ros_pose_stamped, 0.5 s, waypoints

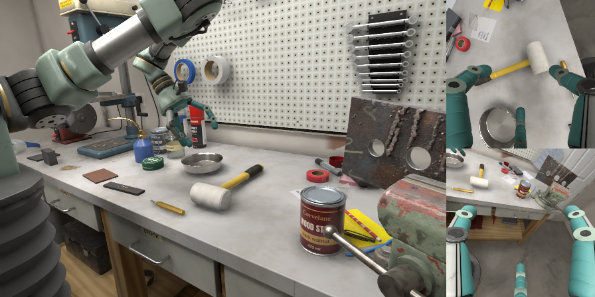R 373 7 261, 29 85 -44, 92 -38 -13, 142, tips 0 -82 147, 71 41 147, -71 41 147. L 174 525 173, 53 9 -84, 20 -98 2, 101, tips 0 58 147, 51 -30 146, -50 -29 147. Camera 687 -11 349, -59 76 -28, 80 60 -6
right_pose: {position: {x: 0.3733, y: 0.0065, z: 0.2609}, orientation: {x: -0.725, y: -0.444, z: -0.406, w: 0.336}}
right_gripper: {position: 0.1421}
right_thumb: {thumb_x: 0.0000, thumb_y: -0.0818, thumb_z: 0.1467}
right_index: {index_x: 0.0707, index_y: 0.0408, index_z: 0.1468}
right_middle: {middle_x: -0.0707, middle_y: 0.0408, middle_z: 0.1468}
left_pose: {position: {x: 0.1744, y: 0.5254, z: 0.1731}, orientation: {x: -0.955, y: -0.098, z: -0.279, w: 0.017}}
left_gripper: {position: 0.1006}
left_thumb: {thumb_x: 0.0000, thumb_y: 0.0580, thumb_z: 0.1465}
left_index: {index_x: 0.0507, index_y: -0.0295, index_z: 0.1464}
left_middle: {middle_x: -0.0504, middle_y: -0.0293, middle_z: 0.1468}

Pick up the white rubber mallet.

right_pose: {position: {x: 0.3733, y: 0.0069, z: 0.2609}, orientation: {x: -0.724, y: -0.444, z: -0.406, w: 0.336}}
left_pose: {position: {x: 0.2207, y: 0.5036, z: 0.0936}, orientation: {x: -0.960, y: -0.014, z: -0.277, w: -0.043}}
left_gripper: {position: 0.1005}
left_thumb: {thumb_x: 0.0000, thumb_y: 0.0582, thumb_z: 0.1465}
left_index: {index_x: 0.0502, index_y: -0.0295, index_z: 0.1461}
left_middle: {middle_x: -0.0505, middle_y: -0.0296, middle_z: 0.1461}
